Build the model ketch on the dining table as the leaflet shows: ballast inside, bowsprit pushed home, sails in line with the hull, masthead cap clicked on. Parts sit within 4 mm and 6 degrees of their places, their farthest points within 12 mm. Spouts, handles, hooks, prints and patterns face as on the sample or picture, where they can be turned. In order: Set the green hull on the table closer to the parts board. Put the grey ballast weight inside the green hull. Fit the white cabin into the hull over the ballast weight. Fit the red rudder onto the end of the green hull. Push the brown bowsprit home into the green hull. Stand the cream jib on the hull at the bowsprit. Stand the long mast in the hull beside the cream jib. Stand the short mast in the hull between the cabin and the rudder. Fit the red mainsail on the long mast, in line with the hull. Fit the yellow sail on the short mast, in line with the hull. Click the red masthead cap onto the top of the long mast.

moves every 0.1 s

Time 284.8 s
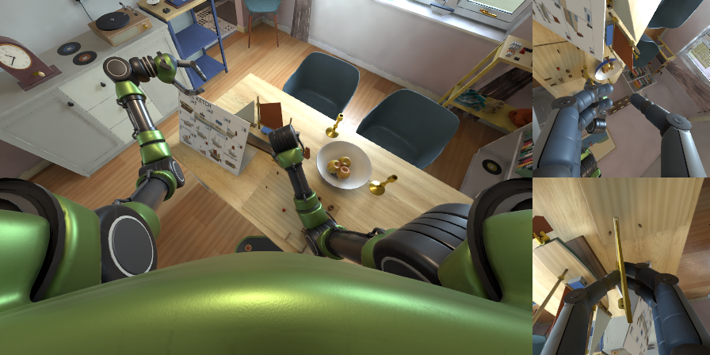C566 R511661356479597512432494427000t500493644i512508646m488507646e543648268 L436611399584554504532445577024t500521645i512480646m488481646e415624309 E500566

R526454549499491501500
R527454549500490502500t500520489i500483492
R528454548500490502500
R528457546500489502500
R527460543501490501500
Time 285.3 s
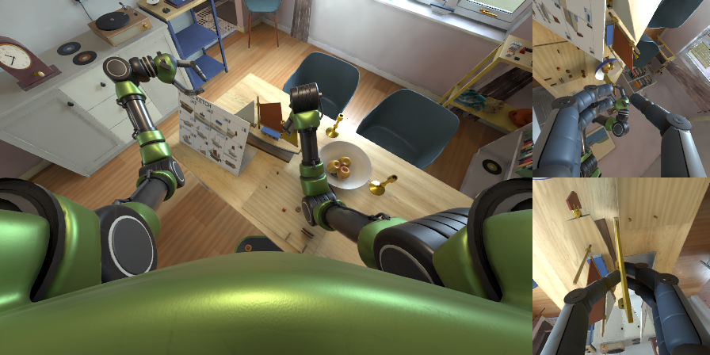C566 R522643376476597507443492418000t500493644i512508646m488507646e541640290 L436611399584554504532445577024t500521645i512480646m488481646e415624309 E500566

R524466538501490501500
R520472531502492501500
R516482523501494501500
R511491515501496501500
R507498508
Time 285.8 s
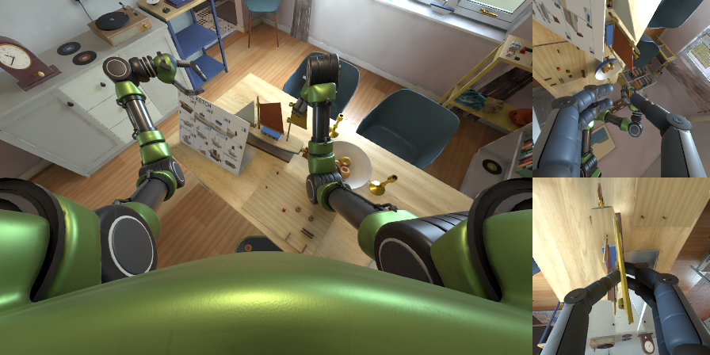C566 R529633388474596505452492413000t500493644i512508646m488507646e544632303 L436611398584554504532445577024t500521645i512480646m488481646e415624309 E500566

hold
R502500501501499500500
hold
hold
hold
hold
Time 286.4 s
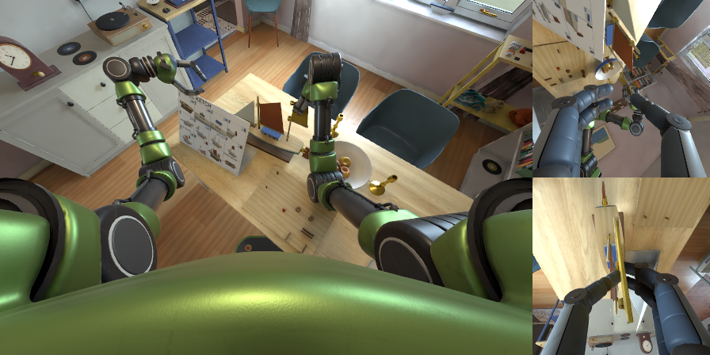C566 R530633390473596506454492412000t500493644i512508646m488507646e545632304 L436611399584554504532445577024t500521645i512480646m488481646e415624309 E500566

R503500502
R505501506
R508503510500499501500
R509503511
R509503511500498501500
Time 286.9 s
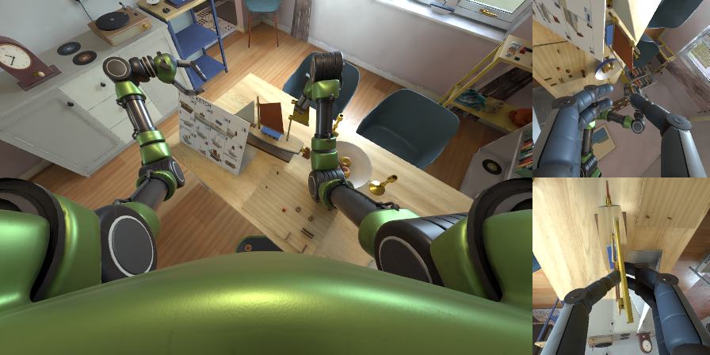C566 R532634393473596505455492411000t500493644i512508646m488507646e546631305 L436611399584554504532445577024t500521645i512480646m488481646e415624309 E500566

R507502508501499501500
R505501505t500519490i500483491m500481490
hold
hold
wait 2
R501501498
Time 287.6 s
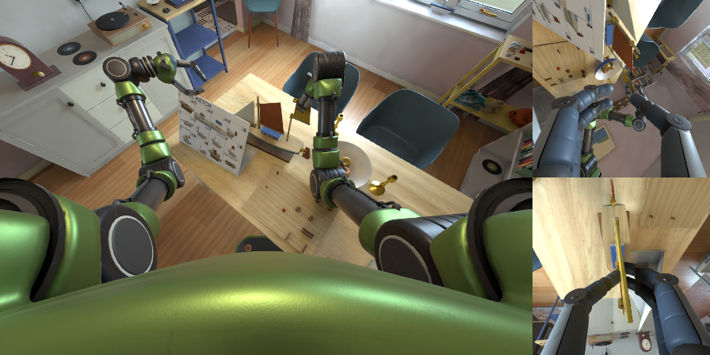C566 R533635395472596506455492411000t500493644i512508646m488507646e547631306 L436611398584554504532445577024t500521645i512480646m488481646e415624309 E500566

R501504498
R501506498
R500506499500499500500
R500506499
R500506499
